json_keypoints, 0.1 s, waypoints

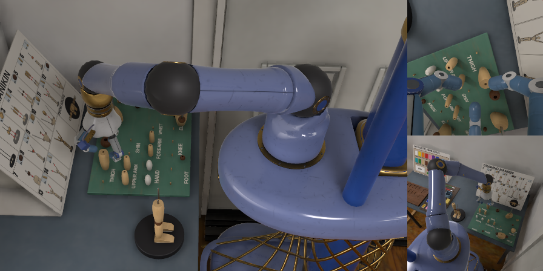R 511 -64 112, -1 0 -100, 64 -77 0, 42, tips 0 -29 132, 25 15 132, -25 14 132. Base. Camera 315 808 1160, -4 -66 -75, -100 1 5
{"arm": {"points": [511.5, -63.6, 231.5, 490.9, -39.8, 111.6, 530.6, -87.8, 111.4], "thumb": [0.0, -29.2, 132.2], "index": [25.2, 14.8, 132.5], "middle": [-25.1, 14.4, 132.5]}, "base": [0.0, 0.0, 0.000]}

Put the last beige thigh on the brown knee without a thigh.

{"arm": {"points": [519.5, -75.9, 219.4, 500.7, -52.0, 99.2, 539.2, -100.6, 99.5], "index": [25.0, 14.2, 132.4], "middle": [-25.1, 14.5, 132.4]}, "base": [-0.4, 0.5, 0.000]}
